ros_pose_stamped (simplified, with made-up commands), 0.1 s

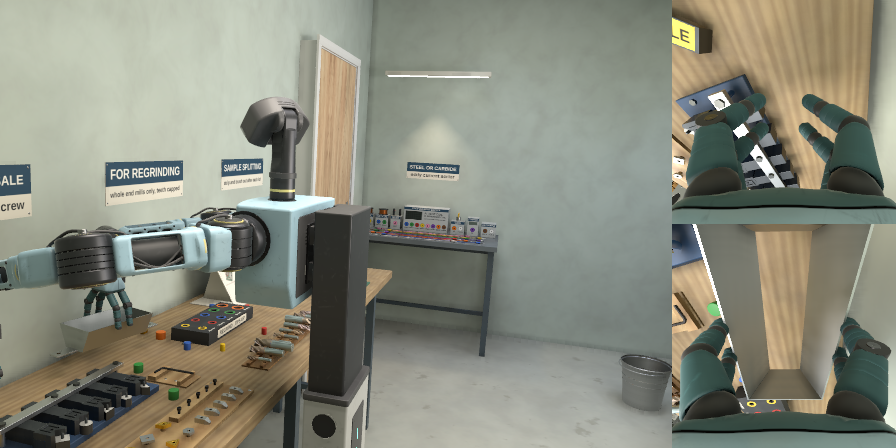R 551 4 120, 0 0 -100, 98 -22 0, 112, tips 19 -63 131, 19 65 131, -19 65 131, -19 -63 131. L 518 438 106, 0 0 -100, 94 -33 0, 37, tips 18 26 131, 19 -27 131, -19 -26 131, -19 26 131. Base. Camera -447 1257 623, 28 -95 -14, -96 -29 5
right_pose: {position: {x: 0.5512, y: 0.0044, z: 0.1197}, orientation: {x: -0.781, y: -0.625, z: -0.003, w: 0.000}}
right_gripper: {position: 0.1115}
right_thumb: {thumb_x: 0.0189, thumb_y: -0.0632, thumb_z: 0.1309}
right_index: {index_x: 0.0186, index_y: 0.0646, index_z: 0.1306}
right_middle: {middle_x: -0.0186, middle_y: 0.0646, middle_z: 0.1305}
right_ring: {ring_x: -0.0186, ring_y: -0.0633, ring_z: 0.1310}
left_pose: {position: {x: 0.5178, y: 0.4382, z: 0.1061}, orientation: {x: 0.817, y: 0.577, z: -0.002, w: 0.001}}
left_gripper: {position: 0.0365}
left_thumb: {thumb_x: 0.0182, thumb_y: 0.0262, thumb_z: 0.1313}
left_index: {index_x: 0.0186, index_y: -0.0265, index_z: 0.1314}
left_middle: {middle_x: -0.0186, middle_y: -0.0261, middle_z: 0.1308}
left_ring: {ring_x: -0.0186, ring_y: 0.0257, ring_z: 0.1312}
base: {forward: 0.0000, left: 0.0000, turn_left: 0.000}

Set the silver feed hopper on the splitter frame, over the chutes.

right_pose: {position: {x: 0.5350, y: -0.0456, z: 0.1578}, orientation: {x: -0.818, y: -0.575, z: -0.002, w: 0.000}}
right_gripper: {position: 0.0965}
right_thumb: {thumb_x: 0.0188, thumb_y: -0.0311, thumb_z: 0.1346}
right_index: {index_x: 0.0186, index_y: 0.0139, index_z: 0.1324}
right_middle: {middle_x: -0.0186, middle_y: 0.0150, middle_z: 0.1323}
right_ring: {ring_x: -0.0186, ring_y: -0.0141, ring_z: 0.1324}
left_pose: {position: {x: 0.5177, y: 0.4380, z: 0.1062}, orientation: {x: 0.817, y: 0.577, z: -0.002, w: 0.000}}
left_gripper: {position: 0.0368}
left_thumb: {thumb_x: 0.0182, thumb_y: 0.0261, thumb_z: 0.1316}
left_index: {index_x: 0.0186, index_y: -0.0263, index_z: 0.1314}
left_middle: {middle_x: -0.0186, middle_y: -0.0262, middle_z: 0.1308}
left_ring: {ring_x: -0.0186, ring_y: 0.0252, ring_z: 0.1314}
base: {forward: -0.0002, left: -0.0002, turn_left: 0.000}
